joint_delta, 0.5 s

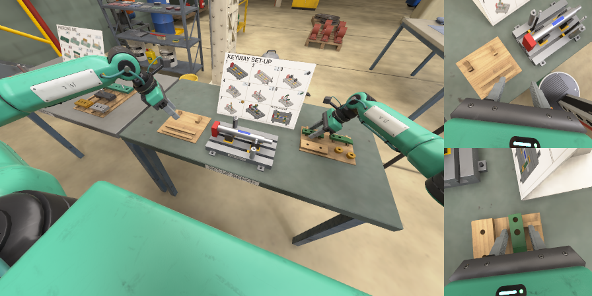R joints 79 26 -86 48 -70 74 -75, 779 -187 26, -2 47 -88, 100 3 0, 46. L joints 102 83 -95 121 -83 70 -8, 509 375 191, 30 -30 -90, -71 -71 0, 55. Torso joints 637. Base. Camera 127 29 562, 59 23 -78, 36 -93 0

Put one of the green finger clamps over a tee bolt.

R498498500498499498500460
